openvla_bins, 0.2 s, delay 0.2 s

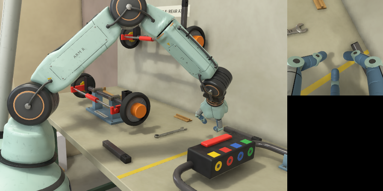R 267 102 1026, 15 57 81, 97 9 -24, 39, tips 0 -28 147, 24 14 146, -24 14 146. Base. Camera 422, 2 -97 -25

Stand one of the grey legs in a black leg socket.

158 133 130 111 148 116 71 128 128 128 128 128 128 128 128 128 128 128 128
